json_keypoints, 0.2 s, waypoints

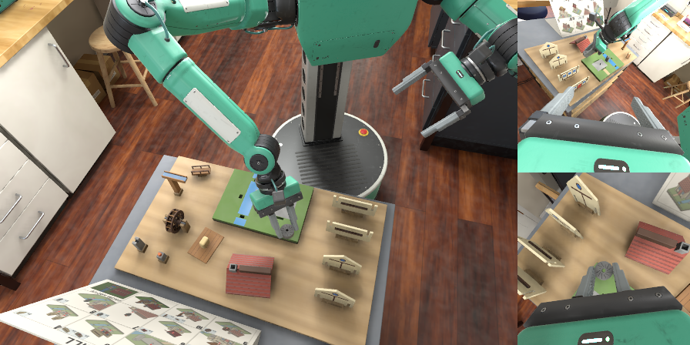R 627 -277 77, 48 16 -86, 32 -95 1, 33. L 489 28 285, 7 -79 -61, -96 -22 18, 110. Camera 987 -314 848, -57 -1 -82, 11 99 -9
{"right": {"points": [569.6, -295.7, 180.6, 618.8, -251.7, 77.0, 635.9, -301.9, 77.4]}, "left": {"points": [480.5, 123.2, 357.9, 426.4, 14.0, 296.5, 551.0, 42.8, 273.2]}}

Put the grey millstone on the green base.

{"right": {"points": [525.0, -299.8, 185.9, 579.0, -271.0, 82.2, 585.6, -290.2, 82.3]}, "left": {"points": [480.7, 123.1, 357.8, 426.7, 13.9, 296.3, 551.3, 42.7, 273.1]}}
